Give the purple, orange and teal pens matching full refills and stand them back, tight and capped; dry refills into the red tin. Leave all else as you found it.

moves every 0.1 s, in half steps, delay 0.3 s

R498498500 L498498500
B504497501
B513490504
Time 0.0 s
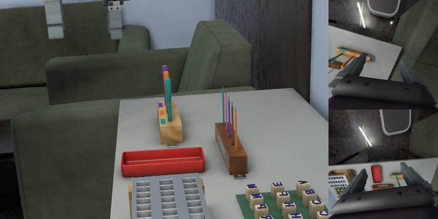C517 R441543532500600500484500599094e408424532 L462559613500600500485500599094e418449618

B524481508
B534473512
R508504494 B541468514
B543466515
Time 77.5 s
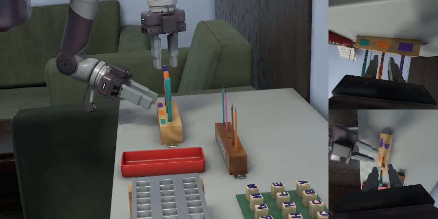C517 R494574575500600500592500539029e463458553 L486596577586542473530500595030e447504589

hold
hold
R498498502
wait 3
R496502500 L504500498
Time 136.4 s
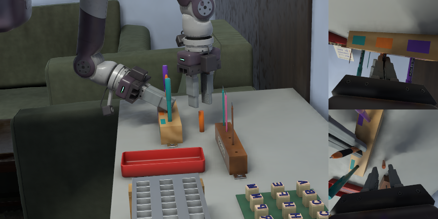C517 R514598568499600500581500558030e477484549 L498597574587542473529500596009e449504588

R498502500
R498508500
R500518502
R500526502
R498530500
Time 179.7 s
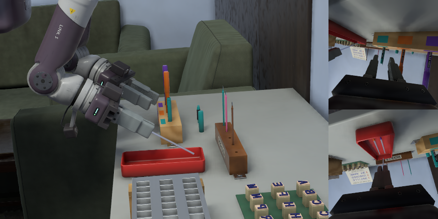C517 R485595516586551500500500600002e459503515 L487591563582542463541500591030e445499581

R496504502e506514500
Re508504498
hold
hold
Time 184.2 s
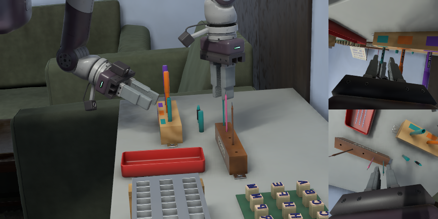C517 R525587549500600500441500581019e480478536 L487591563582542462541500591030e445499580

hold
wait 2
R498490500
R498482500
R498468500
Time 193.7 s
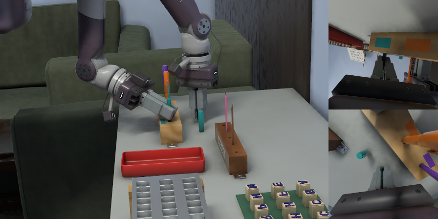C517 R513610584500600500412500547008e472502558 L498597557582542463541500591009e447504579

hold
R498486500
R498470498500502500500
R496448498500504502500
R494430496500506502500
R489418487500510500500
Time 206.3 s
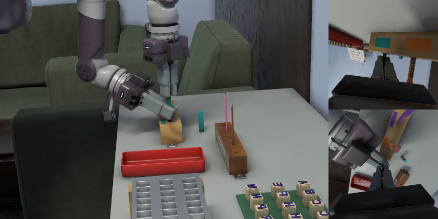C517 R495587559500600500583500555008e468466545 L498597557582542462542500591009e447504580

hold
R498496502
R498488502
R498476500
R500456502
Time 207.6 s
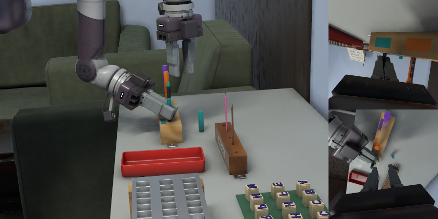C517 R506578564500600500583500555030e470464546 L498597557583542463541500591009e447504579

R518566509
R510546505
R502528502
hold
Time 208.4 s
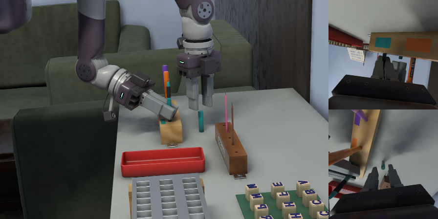C517 R513598568500600500583500555030e475485549 L498597557583542463541500591009e447504579

R498502500
R498508500
R498516500
R498524500
R498530500
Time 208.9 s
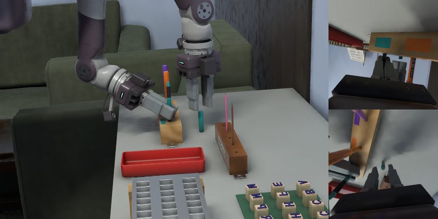C517 R513599568500600500583500555030e476486549 L498597557583542463541500591009e447504579

R498532500
R498524500
R498514502
hold
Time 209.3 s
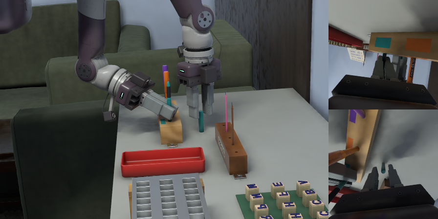C517 R513605568500600500583500555030e476493549 L498597557583542463541500591009e447504579

hold
R498498500
R498498500500500500470
hold
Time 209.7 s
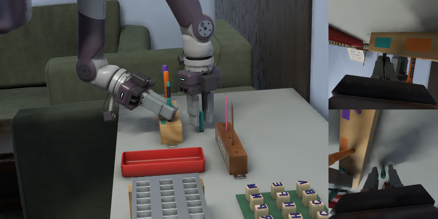C517 R513608568500600500583500555030e476495549 L498597557583542463541500591009e447504579

hold
hold
hold
hold
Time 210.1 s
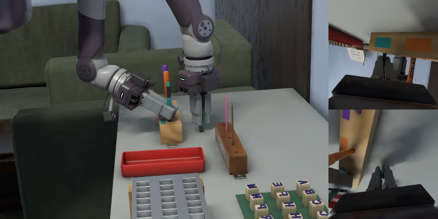C517 R513609568500600500583500555011e476495549 L498597557583542463541500591009e447504579

R498484500500494500500
R498468500500488500500
R496450500500480500500
R494434500500474500500
R492428498500468502500
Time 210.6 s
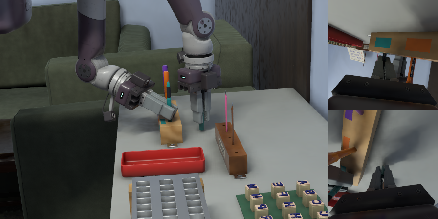C517 R513605568500600500581500559011e476491549 L498597557583542463541500591009e447504579

R488432495498464502500
R484440493498464502500
R482444493500464502500
R482446493500464502500
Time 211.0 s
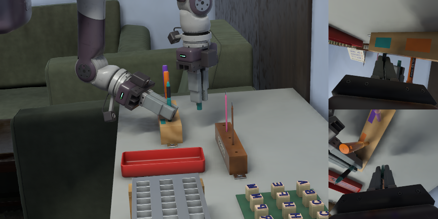C517 R512591567501600500564499576011e474477548 L498597557583542463541500591009e447504579

R482444493500462500500
R482444493498462500500
R480446491498464502500
R475456489500464502500
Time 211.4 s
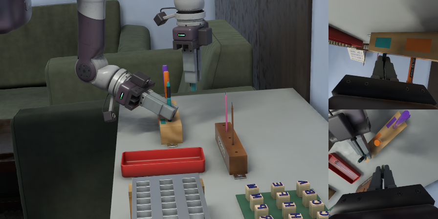C517 R509579566501600501540499592011e470466546 L498597557583542463541500591009e447504579

R469468486500464502500
R461482482500464500500
R455494479500464500500
R459502482498466500500
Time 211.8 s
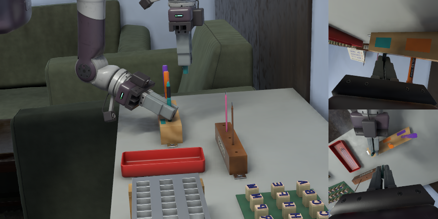C517 R504569563500600500513500599011e466456544 L498597557583542463541500591009e447504579

R469508486498470502500
R482510491500478502500
R492510496500486500500
hold
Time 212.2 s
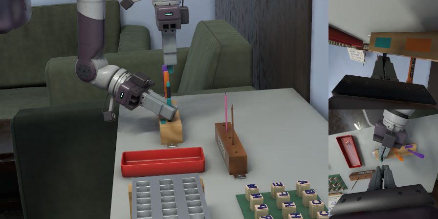C517 R496569559500600500487500599011e463453543 L498597557583542463541500591009e447504579

R498500502500498500500
hold
hold
R498500500
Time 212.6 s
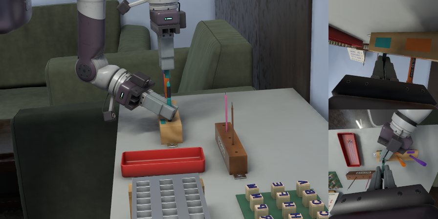C517 R495571559500600500480500598011e463453543 L498597557583542463541500591009e447504579

R498504500
R498512500
R498518500500502498500
R498514500500516498500
R498510500500534500500
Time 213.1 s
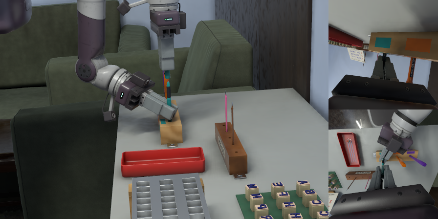C517 R495572559500600500480500598011e464455543 L498597557583542463541500591009e447504579

R498506500500558500500
R498500502500580500500
R498500502500588500500
R498500500500590498500
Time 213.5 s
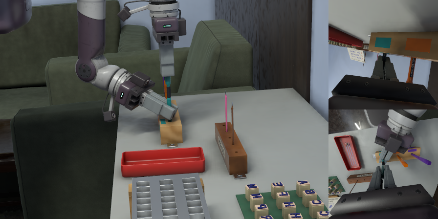C517 R495575559500600500499500600011e465457543 L498597557583542463541500591009e447504579

R498498500500590498500
R498498500500588500500
R498498500500588500500
R498498500500588500500
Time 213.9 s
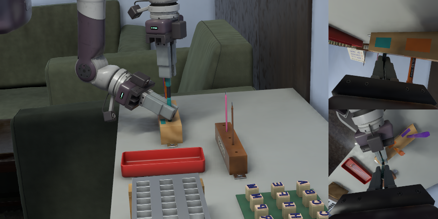C517 R495576559500600500555500583011e465457544 L498597557583542463541500591009e447504579

R498500502500584500500
R498500502500574498500
R498500500500556498500
R496500500500540500500
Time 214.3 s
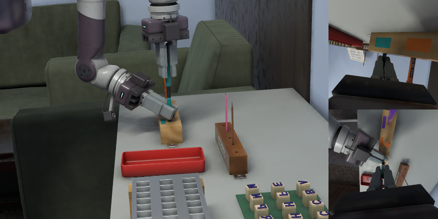C517 R495576559500600500598500522011e465457544 L498597557583542463541500591009e447504579

R498500500500522500500
R498498500
hold
hold
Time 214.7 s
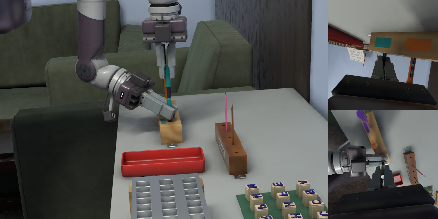C517 R495576559500600500599500483011e465457544 L498597557583542463541500591009e447504579

R498508500500500500500
R498520500500502500500
R498526500500508500500
R498524500500516500500
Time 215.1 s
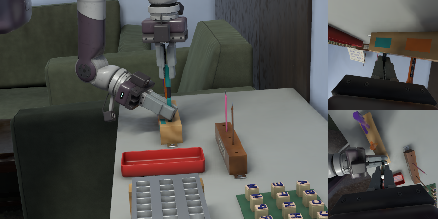C517 R495577559500600500598500482011e465458544 L498597557583542463541500591009e447504579

R498518500500526498500
R498510500500534498500
R498506500500544500500
R498502500500552500500
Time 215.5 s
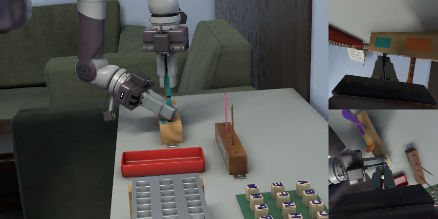C517 R495582559500600500595500470011e467462544 L498597557583542463541500591009e447504579

R498502500498554500500
R498502500498550500500
R498500500500540498500
R498500500500528498500
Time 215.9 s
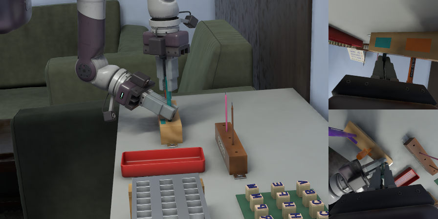C517 R495584559500600500581500441011e467463545 L498597557583542463541500591009e447504579

R498500500500514500500
R498498500500504500500
R498498500
hold
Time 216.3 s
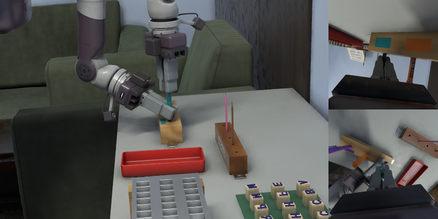C517 R495584559500600500561500421011e467464545 L498597557583542463541500591009e447504579

hold
R498502500
R498506500
R496512500
R496518498
R496524498
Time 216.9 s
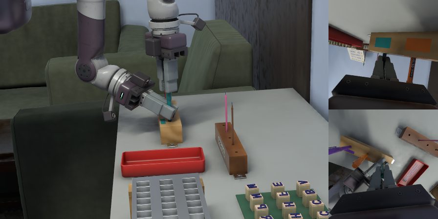C517 R495585559500600500561500421011e468464545 L498597557583542463541500591009e447504579

R496526498
hold
R496520498
R496514498
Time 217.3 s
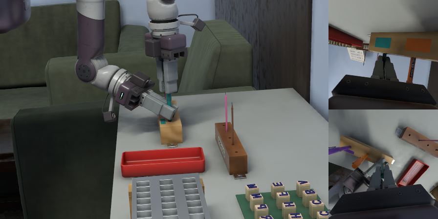C517 R495585559501600500561500421011e468465545 L498597557583542463541500591009e447505580

R498506498
R498500500
R498496500
hold
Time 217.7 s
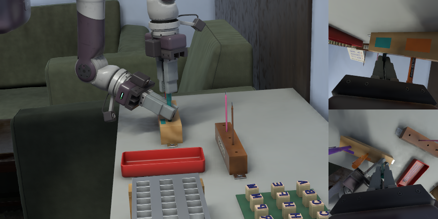C517 R495585559500600500561500421011e468464545 L498597557583542463541500591009e447504579

hold
R498496500500500500529
hold
R498496500
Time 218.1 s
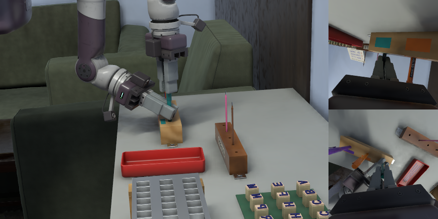C517 R495585559500600500561500421011e468464545 L498597557583542463541500591009e447504579

hold
R498494500 L498498500500500500531
R498486500
R498474500500496500500 L492498504
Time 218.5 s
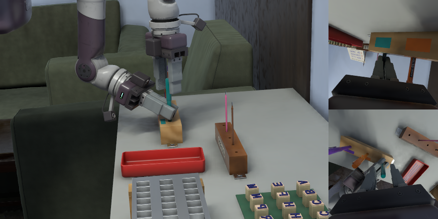C517 R495584559500600500561500421040e468464545 L498597557583542463541500591009e447504579

R496460500500494500500 L484498507
R494448500500494500500 L469496514
R486444495500494500500 L451492523
R474444491498494500500 L444484527502500504500
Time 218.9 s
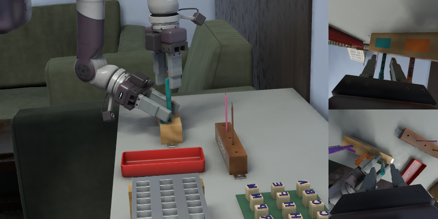C517 R495579558500600500563500422040e466459544 L497597558583542463541500591040e447504580

R463446484 L442472527505500512500
R455454479 L451460523509500521500
R453460479 L457450520512500527500
R461468482 L465452514513500525500
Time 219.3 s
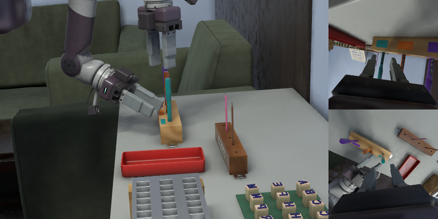C517 R490567556501600500566499425040e459448541 L485594563580547463541500591040e445499580

R473478486 L475464511509500517500
R484488493 L488480507505500510500
hold
hold
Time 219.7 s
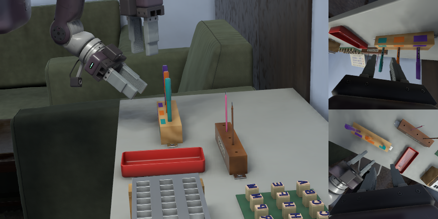C517 R482560552501600500566499425040e452441538 L477584566571563468542500591040e444480581

L498498500
hold
hold
hold
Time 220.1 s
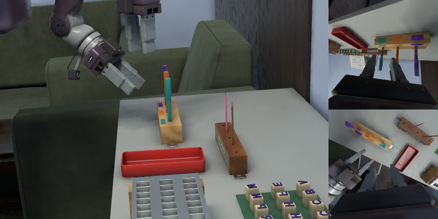C517 R482559552500600500566500425040e452440537 L477583567570564468542500591040e444478581

hold
hold
hold
hold
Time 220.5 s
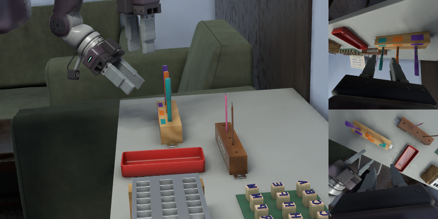C517 R482559552500600500566500425040e452440537 L477583567570564468542500591040e444478581

hold
hold
hold
hold
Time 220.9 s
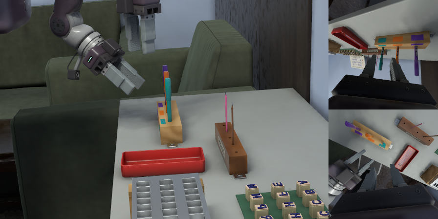C517 R482559552500600500566500425040e452440537 L477583567570564468542500591040e444478581

hold
hold
hold
hold
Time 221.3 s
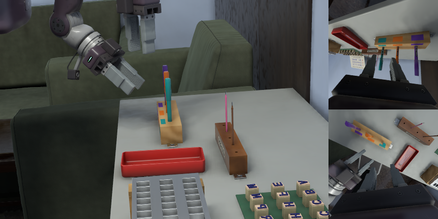C517 R482559552500600500566500425040e452440537 L477583567570564468542500591040e444478581

done
